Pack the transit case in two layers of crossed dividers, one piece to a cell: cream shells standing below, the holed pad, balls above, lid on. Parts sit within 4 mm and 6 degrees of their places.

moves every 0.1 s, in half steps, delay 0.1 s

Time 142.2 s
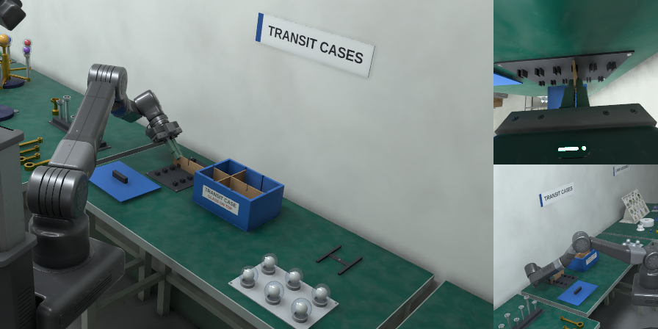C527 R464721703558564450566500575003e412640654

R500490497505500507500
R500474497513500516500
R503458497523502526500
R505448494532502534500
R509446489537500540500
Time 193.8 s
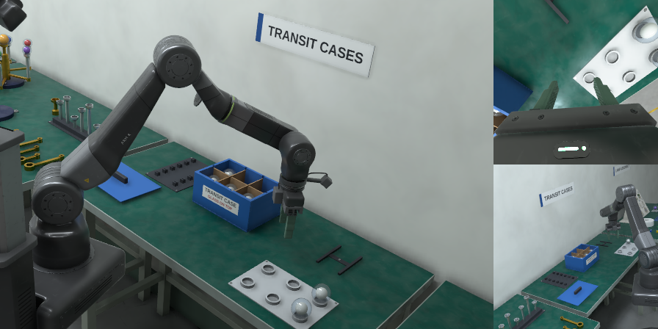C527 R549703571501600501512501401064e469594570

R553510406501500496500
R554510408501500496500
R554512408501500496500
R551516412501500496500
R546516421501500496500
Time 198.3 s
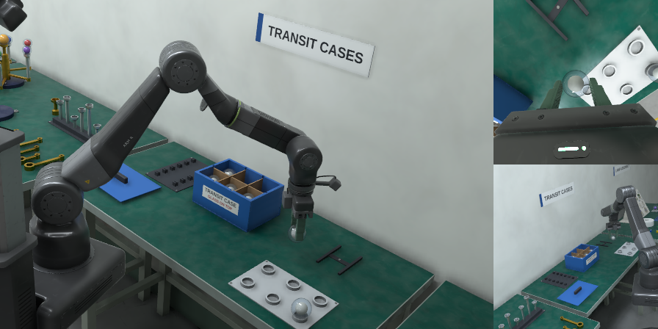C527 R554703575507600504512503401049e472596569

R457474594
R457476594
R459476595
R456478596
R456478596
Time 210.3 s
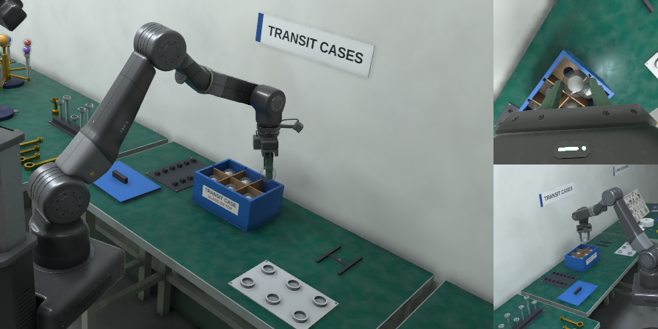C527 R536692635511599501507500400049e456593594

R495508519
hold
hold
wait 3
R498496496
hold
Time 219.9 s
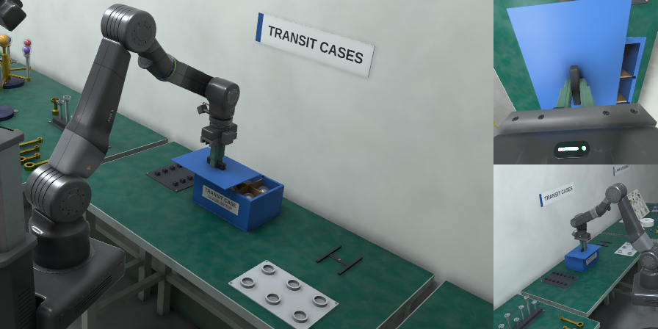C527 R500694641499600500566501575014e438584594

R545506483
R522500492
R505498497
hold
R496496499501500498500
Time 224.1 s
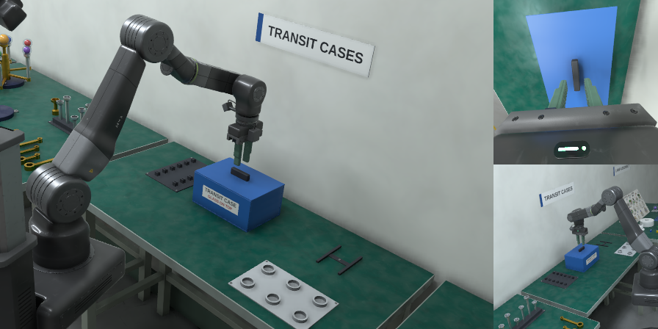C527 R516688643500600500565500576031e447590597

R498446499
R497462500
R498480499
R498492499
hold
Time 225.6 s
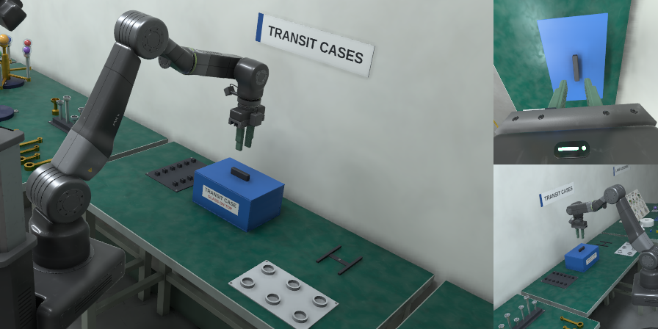C527 R516678643500600500565500576031e444587594

done
